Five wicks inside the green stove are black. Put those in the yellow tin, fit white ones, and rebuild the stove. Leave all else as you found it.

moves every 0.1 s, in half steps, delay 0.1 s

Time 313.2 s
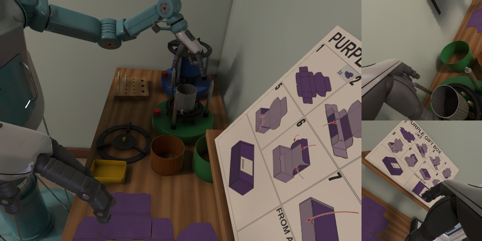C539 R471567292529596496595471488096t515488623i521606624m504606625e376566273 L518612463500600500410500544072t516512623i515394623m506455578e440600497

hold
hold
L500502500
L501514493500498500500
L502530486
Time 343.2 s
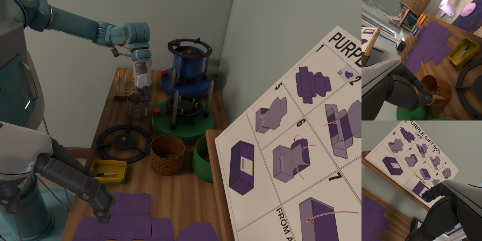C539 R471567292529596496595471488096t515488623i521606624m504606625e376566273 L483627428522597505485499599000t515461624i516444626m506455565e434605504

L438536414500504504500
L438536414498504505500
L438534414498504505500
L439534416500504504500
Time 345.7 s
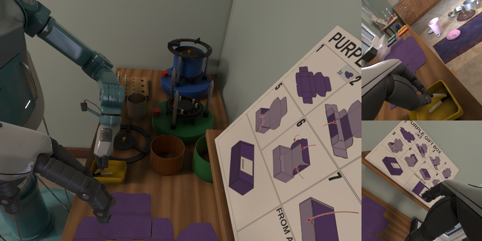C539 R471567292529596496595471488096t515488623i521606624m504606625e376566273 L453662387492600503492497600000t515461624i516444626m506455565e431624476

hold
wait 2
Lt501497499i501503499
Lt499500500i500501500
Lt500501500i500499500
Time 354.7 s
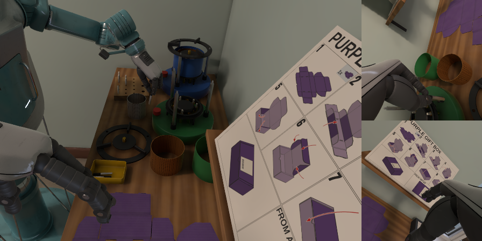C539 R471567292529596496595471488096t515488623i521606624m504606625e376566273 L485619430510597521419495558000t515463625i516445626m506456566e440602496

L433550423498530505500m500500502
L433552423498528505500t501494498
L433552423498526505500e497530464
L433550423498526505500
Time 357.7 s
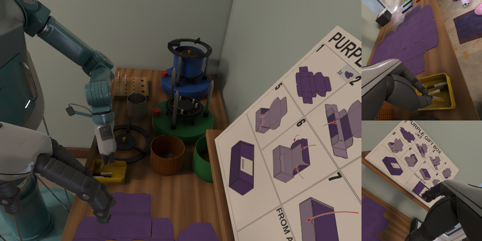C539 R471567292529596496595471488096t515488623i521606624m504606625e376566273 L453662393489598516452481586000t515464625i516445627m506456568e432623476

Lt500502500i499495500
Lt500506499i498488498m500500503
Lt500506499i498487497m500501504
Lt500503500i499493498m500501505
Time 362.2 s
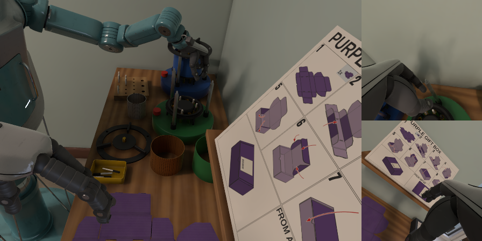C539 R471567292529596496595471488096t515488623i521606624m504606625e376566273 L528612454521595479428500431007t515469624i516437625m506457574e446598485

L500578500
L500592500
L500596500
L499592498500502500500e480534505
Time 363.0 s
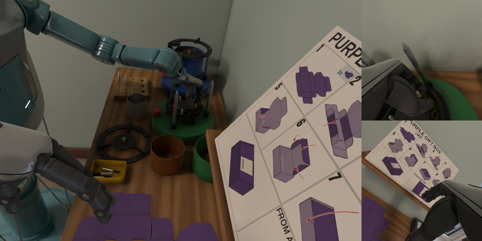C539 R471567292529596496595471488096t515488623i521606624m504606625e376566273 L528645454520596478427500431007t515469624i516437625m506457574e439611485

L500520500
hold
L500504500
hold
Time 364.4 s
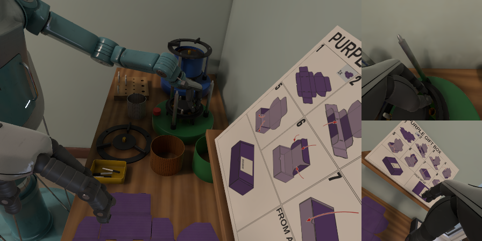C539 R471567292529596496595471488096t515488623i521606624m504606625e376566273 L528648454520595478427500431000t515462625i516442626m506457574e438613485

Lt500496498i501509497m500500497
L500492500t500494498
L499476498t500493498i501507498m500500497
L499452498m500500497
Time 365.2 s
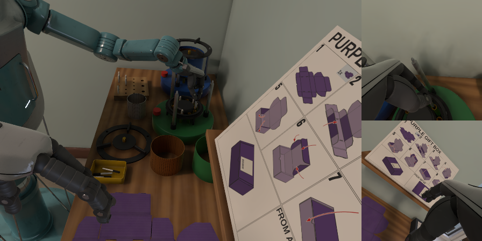C539 R471567292529596496595471488096t515488623i521606624m504606625e376566273 L528631453521595478427500431000t515462624i516445626m507456568e441608485

L489428472503516501500
L480454447503524501500
L472474425503532501500m500499498
L466490417502536499500
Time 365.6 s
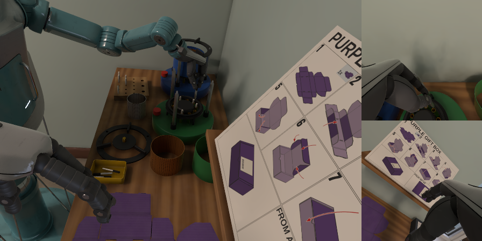C539 R471567292529596496595471488096t515488623i521606624m504606625e376566273 L525618446517596477419501442000t515462624i516445626m507456566e444602485

L462498418504538498500
L461508425504538500500
L459514431503538501500e496510495
L460520437502538499500
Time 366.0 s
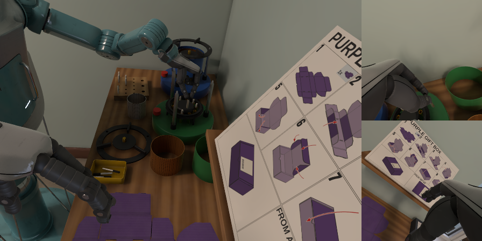C539 R471567292529596496595471488096t515488623i521606624m504606625e376566273 L517618429511596476406503466000t515463624i516445626m507455564e444604482

L461522443502536499500
L459524444502536499500
L457526445502538499500
L455526450502538499500
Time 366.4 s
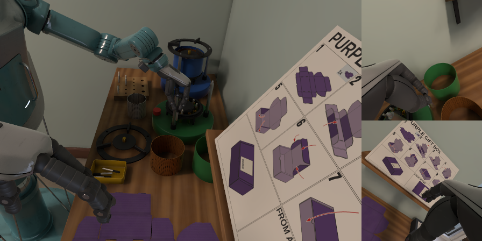C539 R471567292529596496595471488096t515488623i521606624m504606625e376566273 L509622418506597475401504489000t515463624i516445626m507455564e442607481

L454526453501538497500
L452526454501538497500
L448526454501538497500
L447524456501538497500
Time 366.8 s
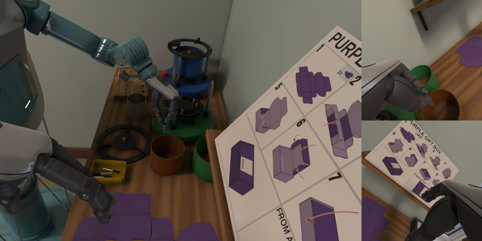C539 R471567292529596496595471488096t515488623i521606624m504606625e376566273 L499628408501597476402505517000t515462624i516445626m507455564e440611482

L445526457503536497500
L441526459502536499500e493510503
L437526459501538497500
L434528462501538497500
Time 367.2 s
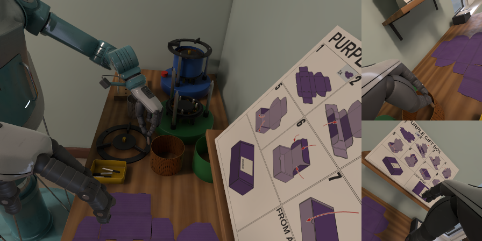C539 R471567292529596496595471488096t515488623i521606624m504606625e376566273 L487633398497597478410507543000t515462624i516445626m507455564e438615482

L427530461501538497500
L422530461501536497500
L417532463499536498500
L425528471499530498500
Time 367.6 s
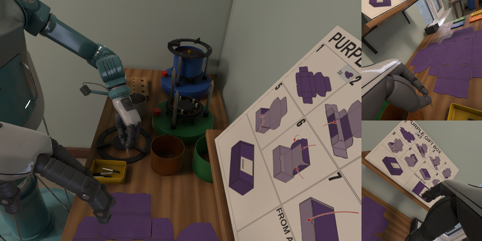C539 R471567292529596496595471488096t515488623i521606624m504606625e376566273 L472639390494598480425509566000t515462624i516445626m507455564e435618482

L445520481500520500500
L468510488500510500500
L487504495
hold
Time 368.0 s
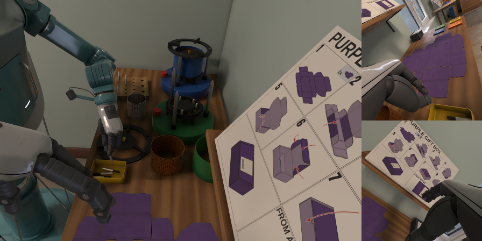C539 R471567292529596496595471488096t515488623i521606624m504606625e376566273 L459644386492598481437509577000t515462624i516445626m507455564e433621481

hold
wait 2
L500508500499500494500
L498516501500500487500
L494526501501500478500
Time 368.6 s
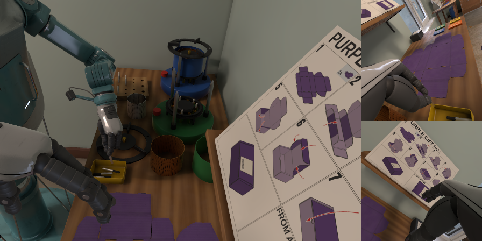C539 R471567292529596496595471488096t515488623i521606624m504606625e376566273 L459644386492598481437510577000t515462624i516445626m507455564e432622482

L492536502502500471500
L494556501501500473500
L494572501499500483500
L496566502498500492500
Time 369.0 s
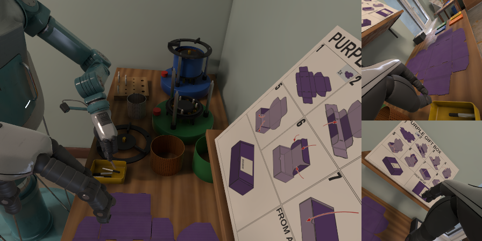C539 R471567292529596496595471488096t515488623i521606624m504606625e376566273 L459652386511598482440521577000t515462624i516445626m507455564e427627484

L500546500e487508506
L500522500e499500503
hold
L500500500
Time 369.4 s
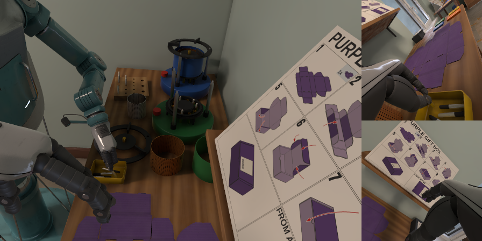C539 R471567292529596496595471488096t515488623i521606624m504606625e376566273 L458662386514597481441524577000t515462624i516445626m507455564e423630485

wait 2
Lt501497499i501503499
Lt500501500i500501500
Li500499500
Lt500501500i500498500
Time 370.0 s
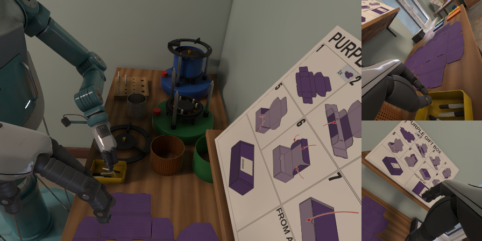C539 R471567292529596496595471488096t515488623i521606624m504606625e376566273 L459662386514597481441524577000t515463624i516444626m507455564e423630485

Lt500502500i500497500
Lt500503500i499497500
Lt500505500i499495500m500500502
Lt500503500m500499504
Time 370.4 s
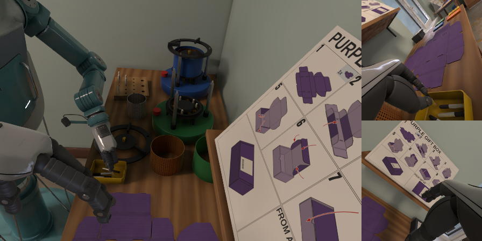C539 R471567292529596496595471488096t515488623i521606624m504606625e376566273 L459662386514597481441524577002t515466624i516442626m507455564e423630485

Lt500502500m500501507
Li500498500m500500504
hold
Lm500500502
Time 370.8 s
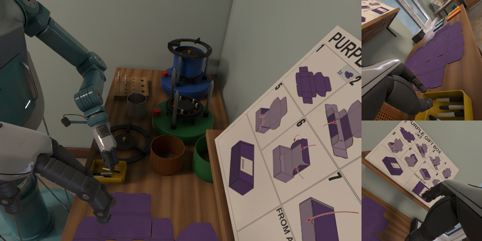C539 R471567292529596496595471488096t515488623i521606624m504606625e376566273 L459662386514597481441524577007t515469624i515438626m507456570e423630485

L500492500
L500476500
L503456505502496499500m499500502
L509440514503488501500
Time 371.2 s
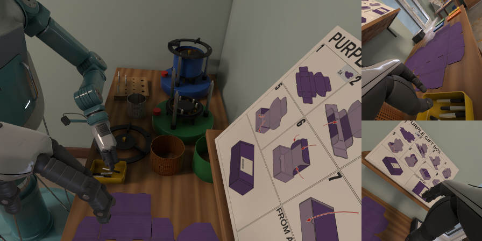C539 R471567292529596496595471488096t515488623i521606624m504606625e376566273 L458661386514597481441524577007t515469624i516437626m507456572e423629485

L520436528503480503500
L532442551503472503500m500500501
L542450567504466505500
L543456568504462505500
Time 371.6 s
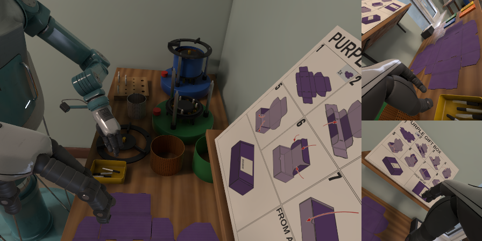C539 R471567292529596497595471488096t515488623i521606624m504606625e376566273 L463648392515598485431521569007t515469624i516437626m506456574e426626486

L540458563504462505500
L538460559503464503500
L538462558503464505500
L537464556503462505500e517480503
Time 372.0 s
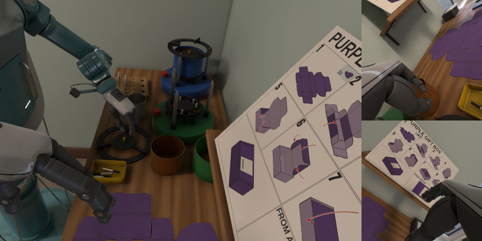C539 R471567292529596497595471488096t515488623i521606624m504606625e376566273 L471638406515598491414517548007t515469624i516437626m506456574e428623489

L536464554503462505500e519478502
L534466555503464505500
L534466555503464505500
L533468553503462505500
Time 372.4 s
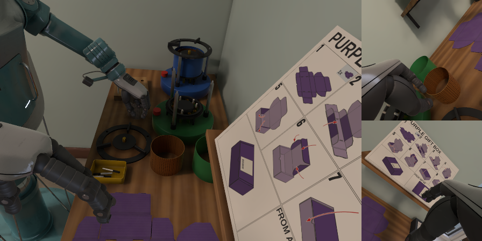C539 R471567292529596496595471488096t515488623i521606624m504606625e376566273 L478632417513599496405514526007t515469624i516437626m506456574e432619489

L535468552503462505500
L536470554503464505500
L538470558500464504500
L538472559500464504500
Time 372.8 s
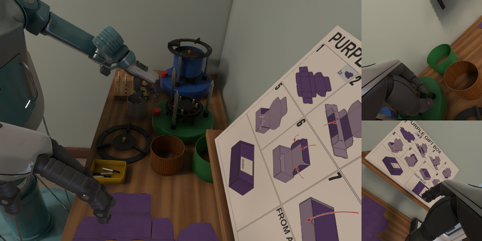C539 R471567292529596496595471488096t515488623i521606624m504606625e376566273 L486624430509600500400509496007t515469624i516437626m506456574e435615488

L539472561500464504500
L540472563500462504500e518462516
L542474567500462504500e521446530
L544474572498464505500e518442534
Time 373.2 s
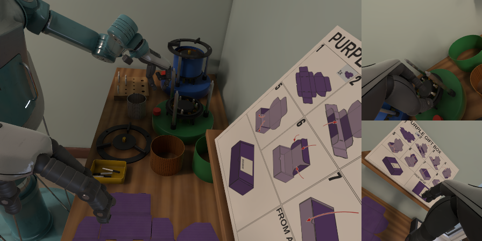C539 R471567292529596496595471488096t515488623i521606624m504606625e376566273 L494618443505600501405505470007t515469624i516437626m506456574e439610490

L546476576498464505500e513450527
L549476578497466503500
L543480570499472503500
L532486551499482503500
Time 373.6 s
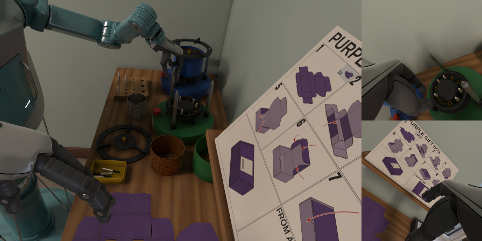C539 R471567292529596496595470488096t515488623i521606624m504606625e376566273 L504613459500600500416501446007t515469624i516437626m506456574e442599495

L518492529500490500500
hold
L501500502
hold
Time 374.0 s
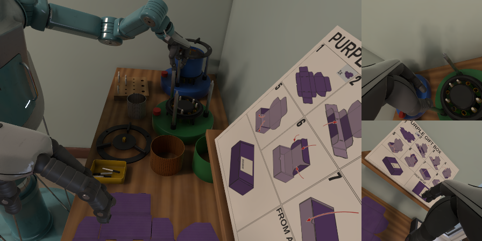C539 R471567292529596496595471488096t515488623i521606624m504606625e376566273 L508611466500600500421499438007t515469624i516437626m506456574e442597496

hold
L500514500
L500530500
L500556500
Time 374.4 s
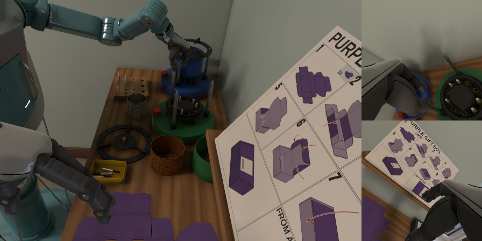C539 R471567292529596496595471488096t515488623i521606624m504606625e376566273 L508613466500600500421500438007t515469624i516437626m506456574e442597496

L500576500
L500592500
L501596502e476538509
L500592500e477532508
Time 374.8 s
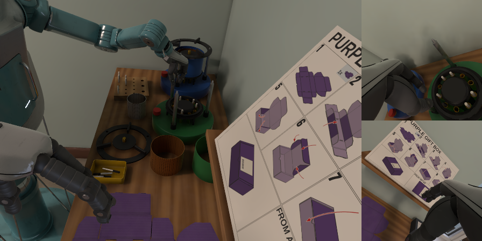C539 R471567292529596496595471488096t515488623i521606624m504606625e376566273 L508630466500600500421500438007t515469624i516437626m506456574e438604497

L500582500
L500562500
L500542500
L500528500
